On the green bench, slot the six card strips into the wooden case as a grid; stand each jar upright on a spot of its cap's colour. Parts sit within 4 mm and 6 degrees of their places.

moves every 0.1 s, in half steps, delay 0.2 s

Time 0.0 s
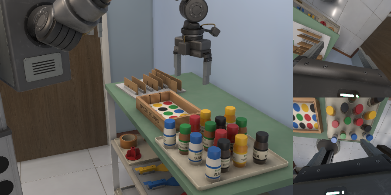C522 R530584498500600500564500423110e510484447 L426581679500600500436500577110e369499660

hold
B501500496
B502500484
B505500468
R502502497 L504500498 B507500451
R503502495 L508498495 B509500440
R503502495 B510499431
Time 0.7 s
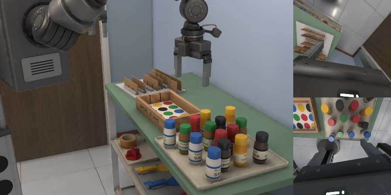C522 R529583491500600500559500420110e507484442 L436581677500600500441500581110e375499661

B511499425
L500500500 B511499424
R498498499 B511499428
R498500499 B510499436
B508500446
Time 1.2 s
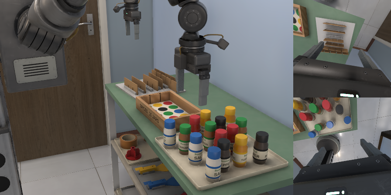C522 R523584456500600500537500407110e490484416 L481581660500600500463500593110e416499660

L497500501 B506500459
R498498503 B504500475
L495498504
R501498506 L496500507
hold
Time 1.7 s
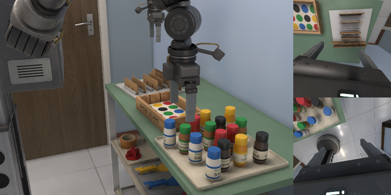C522 R516584437500600500523500403110e475484400 L505581645500600500478500597110e445499654

hold
hold
hold
L500500500500502500460
L501504503500504500460
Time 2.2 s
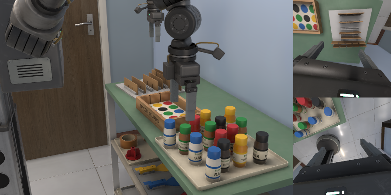C522 R516584438500600500523500403110e475484401 L504581646500600500477500597110e444499654

L501510506500508500460
L505516508500514500460
L507526512500522500460
L509534515500528500460
L509542520500534500466
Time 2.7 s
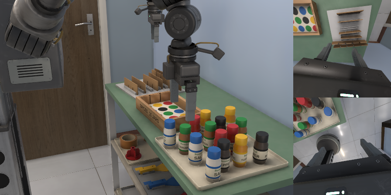C522 R516584438500600500523500403110e475484401 L504583647500600500485500599058e445500654

L510544521500540500500
L512546522500542500500
L512546522501542498500e514532504
L512548522501540498500e514534504
L512548522500540500500e515538503
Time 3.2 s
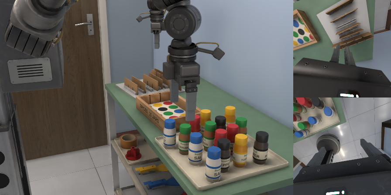C522 R516584438500600500523500403110e475484401 L507594652499600500518500598016e448505654

L512548522500542500500e515542503
L512546522500542500500e512542503
L512546522501542498500e513540502
L512546522501542498500e514542500
L512546522500542500500e513542499
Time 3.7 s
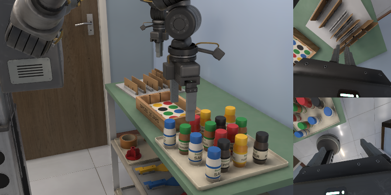C522 R516584438500600500523500403110e475484401 L510606658499600500552500586016e452515655

L512546522500540500500e515540495
L512548522500540500500e512540496
L511546519501538498500e514538493
L509542515501534498500e512536493
L507538514500528500500e513534494
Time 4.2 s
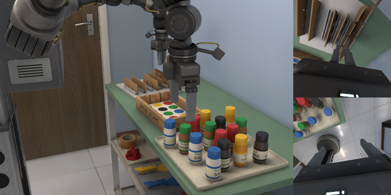C522 R516584438500600500523500403110e475484401 L513619663500600500579500562016e456526654

L505534510500520500500
L505526508500512500500
L501518503
L500510500
L500504500
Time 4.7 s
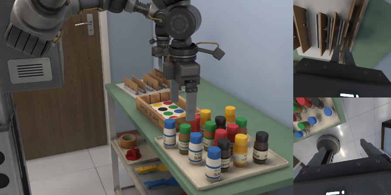C522 R516584438500600500523500403110e475484401 L515627666500600500589500545016e459533652

hold
hold
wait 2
L500502500
L500504500
L501514498500502500500
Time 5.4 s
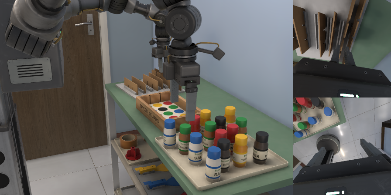C522 R516584438500600500523500403110e475484401 L515628666500600500589500545016e459534652

L501524498
L501536498
L503540499
L504538498
L501530498
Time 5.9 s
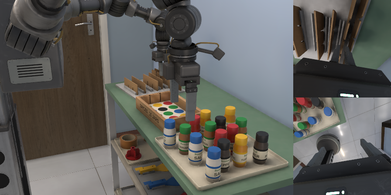C522 R516584438500600500523500403110e475484401 L515634666500600500589500545016e460538651

L500516500
hold
L500500500
L498500499500500500484
hold
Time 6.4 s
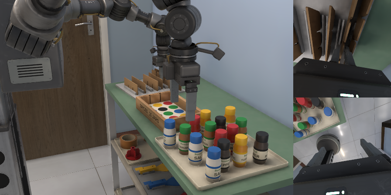C522 R516584438500600500523500403110e475484401 L516639666500600500589500545016e462542649

hold
hold
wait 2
L500496500
L500490500
L500476500
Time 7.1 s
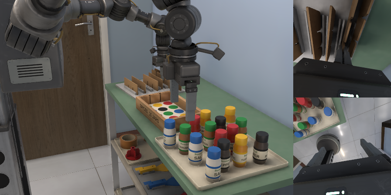C522 R516584438500600500523500403110e475484401 L515639666500600500589500545003e462542649

L501462498
L500448493
L501440484
L501444465
L503458444
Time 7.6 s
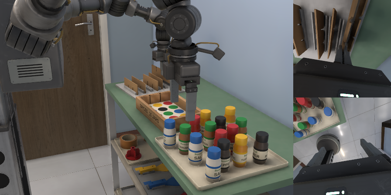C522 R516584438500600500523500403110e475484401 L516632665500600500589500545003e460537651

L504474421500502500500
L508488403e510484488
L508496388e519486479
L508498381
L506500380500502500500
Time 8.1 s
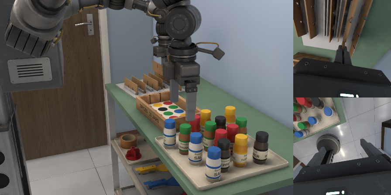C522 R516584438500600500523500403110e475484401 L517623647500600500590500544003e460530651

L508500381
L506500380499502502500
L506500380499502502500
L509500380
L509500380498502499500e541498434
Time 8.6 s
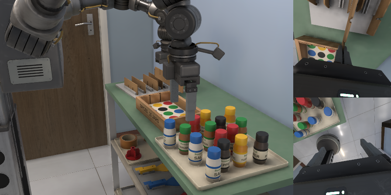C522 R516584438500600500523500403110e475484401 L519622616500600500590500543003e467530642

L507500383e540500428
L507500387e537504429
L506502396500502500500e534494426
L506506413e528490432
L504508438e518498450
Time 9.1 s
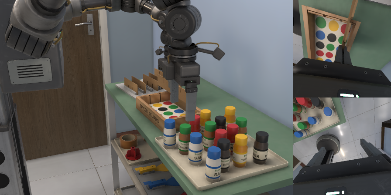C522 R516584438500600500523500403110e475484401 L521622586500600500591500542003e478531625

L503506459e511502469
L501508479
L501508491
hold
hold
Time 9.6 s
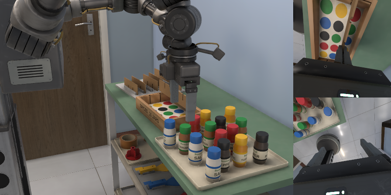C522 R516584438500600500523500403110e475484401 L522625574500600501591500541003e482530613

hold
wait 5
L498502499
L498506499
L498512499
L500522500500502500500
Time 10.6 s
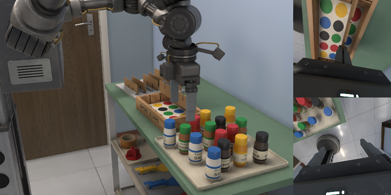C522 R516584438500600500523500403110e475484401 L522625574500600500591500541003e482530613

L500530500
L500536500
L500536500
L500534500
L500526500
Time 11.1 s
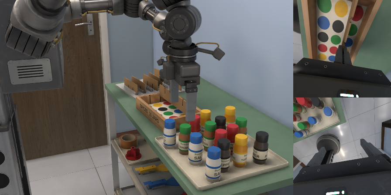C522 R516584438500600500523500403110e475484401 L522631573500600500591500541003e483535612

L498520499
L500516500
L500514500
L500512500
L499508502
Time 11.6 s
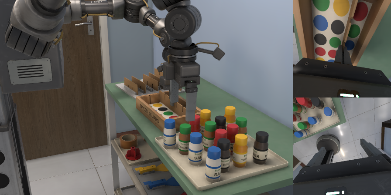C522 R516584438500600500523500403110e475484401 L522638573500600500591500540002e483540611

hold
hold
hold
L499506502
L499504502500500500514
L499502502
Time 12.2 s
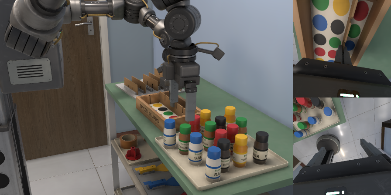C522 R516584438500600500523500403110e475484401 L522638573500600500591500540003e483540611

hold
L499504502
hold
hold
hold
hold
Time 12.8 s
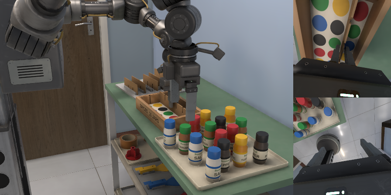C522 R516584438500600500523500403110e475484401 L522639574500600500591500541017e483540611

hold
L500496500
L500492500
L500478500
L499466502
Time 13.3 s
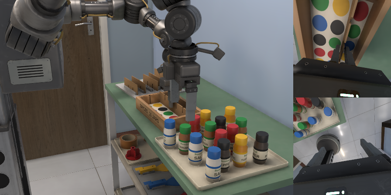C522 R516584438500600500523500403110e475484401 L522638573500600500591500540017e483540611

L499456502
L499454502
L500460500
L499470502
L499484509
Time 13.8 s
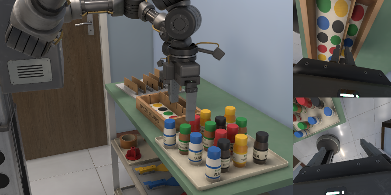C522 R516584438500600500523500403110e475484401 L522630574501600500591499540017e483535613

L500494522e495486511
L500500543500498500500
L499500564
L498498587500498500500
L497500603500498500500
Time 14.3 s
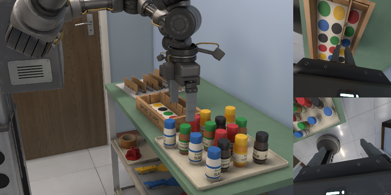C522 R516584438500600500523500403110e475485401 L522626578500600500591500541017e481531616

L498500613
L499500619500498500500
L499500619500496500500e466490556
L498500620e467490550
L498498620
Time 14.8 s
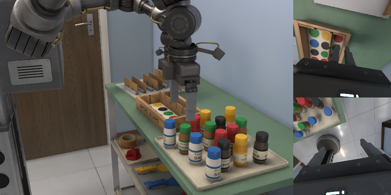C522 R516584438500600500523500403110e475485401 L521626601500600500591500542017e474530633

L498500620500498500500
L498502620500496500500
L498500620
L499498619502496501500
L498500616
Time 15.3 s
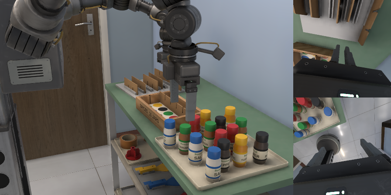C522 R516584438500600500523500403110e475484401 L521626635500600499589500545017e466530644

L498500609
L499500597501498498500e502532497
L500500577e508532491
L498502554e513530484
L501504532e513520484
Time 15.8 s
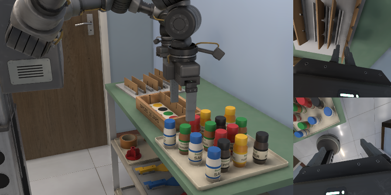C522 R516584438500600500523500403110e475484401 L521626661500600500589501546017e465534646

L502508516e509514489
L499512504e503512495
L499512502500498500500e503508499
L499512502
L500510500
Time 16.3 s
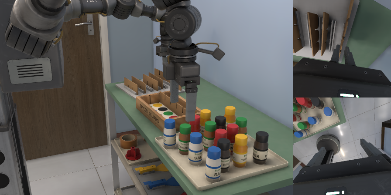C522 R516584438500600500523500403110e475484401 L521627671500600500588500547017e467540643

hold
hold
L500500500
hold
hold
hold
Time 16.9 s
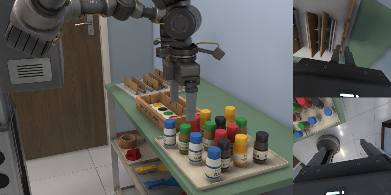C522 R516584438500600500523500403110e475484401 L520629671500600500588500548017e467541643

L500502500
L500506500
L500516500
L499524497
L499534497
L500536500
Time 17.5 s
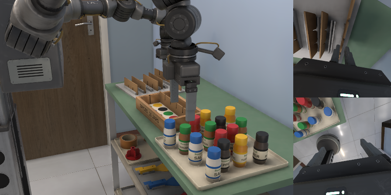C522 R516584438500600500523500403110e475484401 L520632671500600500588500548017e468542642

L500532500
L502520501
L500510500
hold
hold
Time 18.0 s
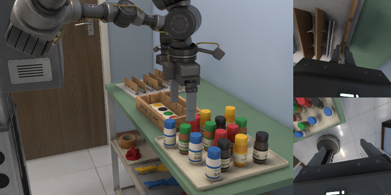C522 R516584438500600500523500403110e475484401 L520639671500600500588500548017e469549640

L500500500500500500484
hold
hold
hold
hold
hold
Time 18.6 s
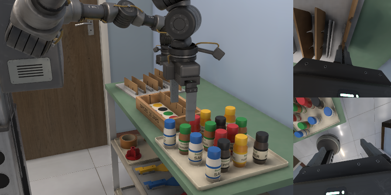C522 R516584438500600500523500403110e475484401 L521639671500600500588500548003e469549639

L500496500
L500490500
L500476500
L499464497
L497452491
L497446479
L494450458500502500500
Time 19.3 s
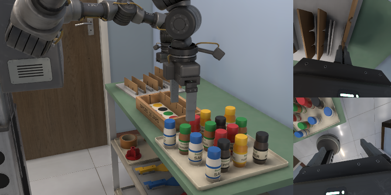C522 R516584438500600500523500403110e475484401 L521635671500600500588500548002e468545641

L493460438
L490476417
L489486400499502502500e486474515
L489492385
L488494380500504500500
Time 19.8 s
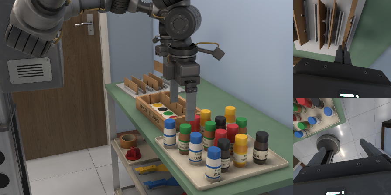C522 R516584438500600500523500403110e475484401 L520624661501600500588499547002e462534649

L486496379
L486496379497504501500e516494482
L488494380e525480469
L488494380499502502500e533478457
L487494381500502500500
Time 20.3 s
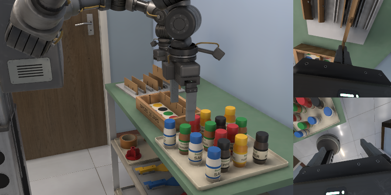C522 R516584438500600500523500403110e475484401 L516622629500600501589499545002e463531648

L488494380500504500500
L488496380e540490438
L488496383499502502500e541478429
L489494385
L487496391500502500500
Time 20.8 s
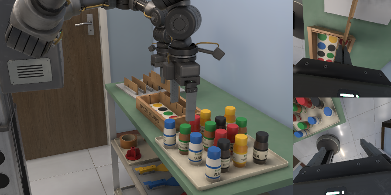C522 R516584438500600500523500403110e475484401 L513621598500600501590499543002e472528636

L488500404500504500500
L493502424
L494506446
L496508469
L498508484
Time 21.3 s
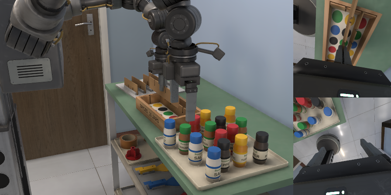C522 R516584438500600500523500403110e475484401 L510621572500600501591500541002e480527619

hold
L500502500
hold
hold
hold
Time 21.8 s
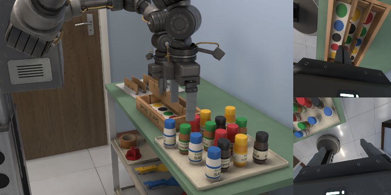C522 R516584438500600500523500403110e475484401 L510622568500600500591500541002e481529616

hold
L500502500
L500504500
L498510499
L498518499
L499528502
L499536502
L499540502
